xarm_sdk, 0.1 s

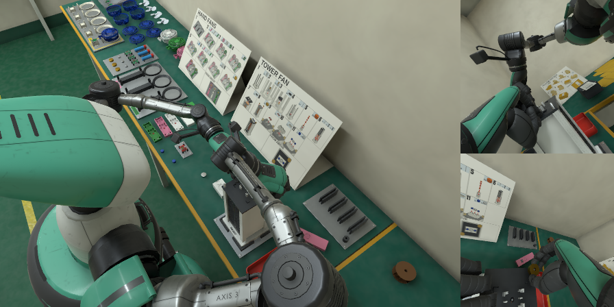R 426 -93 251, 0 1 -100, 86 -50 0, 16, tips 14 30 124, 23 62 125, 6 60 125, -10 43 56, -22 41 51. L 378 0 239, 0 -71 -71, 2 71 -71, 0, tips 21 -44 80, 17 -51 125, 6 -43 75, -10 -40 66, -22 -39 60. Base. Camera 117 -419 985, 31 53 -79, 83 -55 -4
right.set_servo_cartesian([425.9, -92.6, 250.7, -179.8, -0.6, 59.7])
right.set_gripper_position(141)
right.move_thumb(14.0, 30.0, 124.3)
right.move_index(23.2, 62.0, 125.1)
right.move_middle(5.6, 60.0, 124.6)
right.move_ring(-10.4, 42.5, 56.0)
right.move_little(-21.9, 41.4, 50.8)
left.set_servo_cartesian([378.1, -0.5, 239.0, -134.9, 0.9, 179.3])
left.set_gripper_position(0)
left.move_thumb(21.4, -44.3, 80.4)
left.move_index(16.6, -51.2, 125.4)
left.move_middle(6.1, -43.4, 74.7)
left.move_ring(-9.7, -40.4, 66.2)
left.move_little(-22.0, -38.9, 59.9)
base.move(0.0, 0.0, 0.0)

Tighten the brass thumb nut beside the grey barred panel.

right.set_servo_cartesian([427.0, -93.3, 247.7, -179.9, -0.5, 48.4])
right.set_gripper_position(13)
right.move_thumb(16.5, 41.6, 121.3)
right.move_index(22.2, 55.0, 123.1)
right.move_middle(6.0, 56.2, 123.2)
right.move_ring(-10.6, 42.8, 55.9)
right.move_little(-21.5, 41.4, 50.7)
left.set_servo_cartesian([379.3, -1.9, 233.0, -135.2, 0.7, 179.4])
left.move_thumb(21.5, -44.1, 80.2)
left.move_index(15.8, -51.2, 124.1)
left.move_middle(6.2, -43.1, 75.4)
left.move_ring(-9.5, -39.9, 66.7)
